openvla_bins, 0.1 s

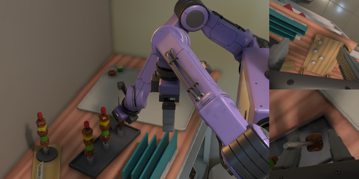R -57 120 1652, -32 46 83, 78 -37 50, 53. L 90 65 1131, 3 83 56, -11 56 -82, 94. Base. Camera 1089, -3 -83 -56

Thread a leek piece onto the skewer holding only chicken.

128 123 124 128 128 128 143 128 128 128 128 128 128 255 128 128 128
